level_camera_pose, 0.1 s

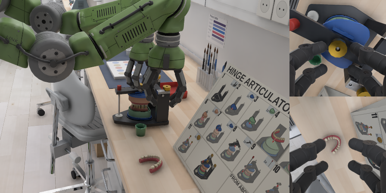R 65 364 806, 0 100 0, 100 0 -8, 31, tips 18 -24 146, 18 23 147, -18 23 147, -18 -23 147. L 8 408 1011, 0 100 0, 72 0 69, 31, tips 18 24 147, 18 -23 147, -18 -23 147, -18 23 147. Base. Camera 1396, 2 41 91, 100 -4 0
R516591451500600500600500492031t500500500i500500500m500500500r500500500 L502602503500600500572500569031t500500500i500500500m500500500r500500500 B500500500

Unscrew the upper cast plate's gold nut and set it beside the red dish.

L500602502500600500597500524031
